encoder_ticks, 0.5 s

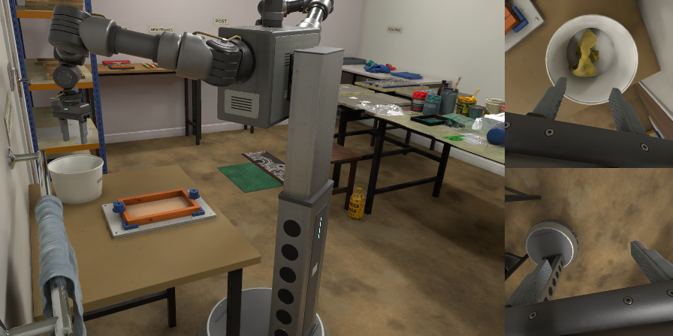R joints -5 118 9 132 -73 22 139, 326 -481 341, 0 0 -100, 0 -100 0, 110. L joints 104 35 -121 84 -69 14 -119, 586 337 203, 0 0 -100, 98 21 0, 59. Torso joints 830. Base. Camera -539 1176 643, 44 -82 -37, -87 -49 4
1989,3388,2153,3548,1218,2303,3627,110,3237,2442,670,3000,1268,2210,691,59,830,0,0,2048

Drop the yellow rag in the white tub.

done
